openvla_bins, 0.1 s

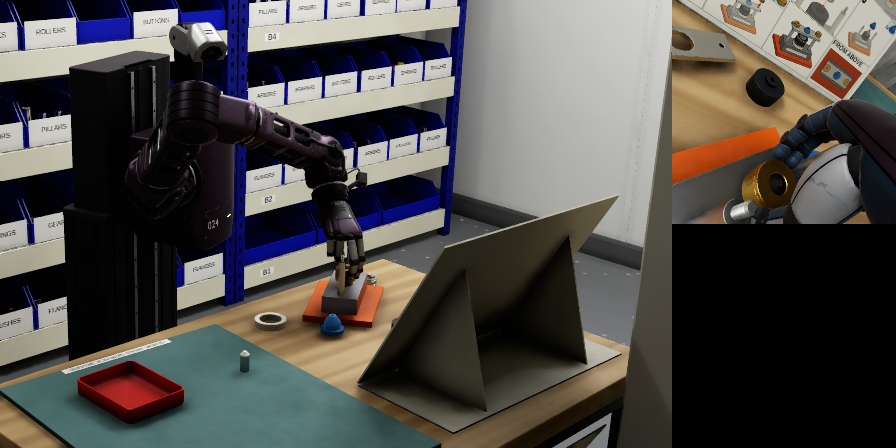R 19 76 1958, -4 95 31, 40 30 -86, 40, tips 13 13 104, 20 65 105, 6 66 106, -8 34 55, -18 33 50. Base. Camera 759, 4 -95 -31

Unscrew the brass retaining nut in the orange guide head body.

128 128 128 128 128 128 105 128 132 128 128 124 128 128 123 127 128 128 128 128 128 128 128 128 128
